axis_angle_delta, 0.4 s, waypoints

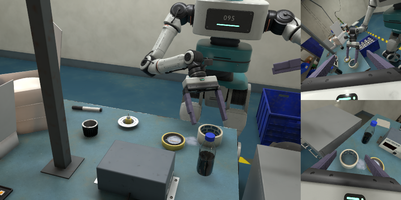R 558 -17 88, 63 38 -68, 52 -85 0, 115. L 489 179 290, -2 -93 -37, -90 18 -39, 128. Camera 1414 -23 586, -86 -22 -46, -27 96 4

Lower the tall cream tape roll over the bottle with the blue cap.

right position: 0.9 1.3 -3.5; rotation: -0.99 0.10 0.06 0.5
left position: 0.0 0.0 0.0
